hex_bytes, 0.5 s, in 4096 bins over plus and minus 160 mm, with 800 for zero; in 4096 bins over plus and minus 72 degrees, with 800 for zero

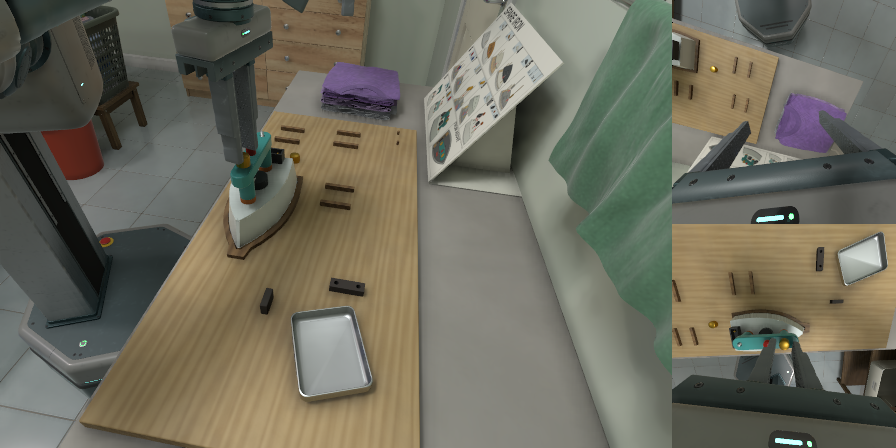R -115 279 450, 0 100 0, -34 0 -94, 30. L 17 185 908, 0 100 0, -28 0 96, 128. Base. Camera 448, 4 68 73, 100 -6 0

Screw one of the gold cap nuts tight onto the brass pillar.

7FC80488880780A364C46800800800800800800000800800800
